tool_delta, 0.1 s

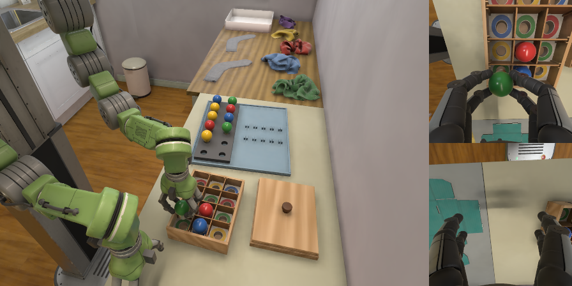R -167 637 246, 0 100 0, 23 0 97, 126, tips 18 -74 147, 18 74 147, -18 74 147, -18 -74 147. L -94 662 447, -1 100 1, 96 1 -29, 27, tips 19 22 146, 18 -21 146, -18 -21 146, -18 22 146. Base. Camera 784, 0 67 74, 100 0 0

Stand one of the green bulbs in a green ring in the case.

R500501500500500500500 L493499504500499500485t500494498i500511497m500511497r500488496 B500500500
